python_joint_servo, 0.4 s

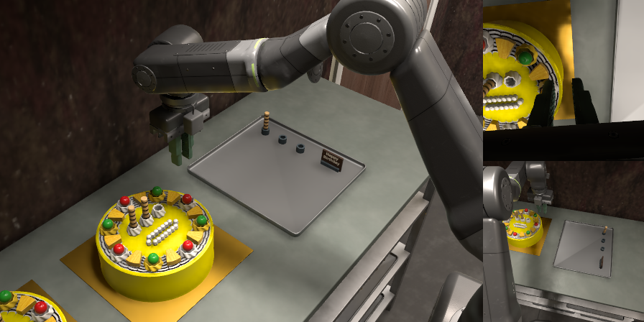R joints -5 51 57 0 72 14, 696 -5 166, 0 0 -100, -14 -99 0, 18. Torso joints 438. Base. Camera 206 617 813, 38 -67 -64, -85 -52 3
arm.servo_j([-0.093, 0.890, 0.989, 0.003, 1.259, 0.237])
arm.gripper.move(0.018)
torso.move(0.438)
base.move(0.000, 0.000, 0.000)

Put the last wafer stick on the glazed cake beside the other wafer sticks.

arm.servo_j([0.070, 0.923, 0.965, 0.000, 1.251, 0.075])
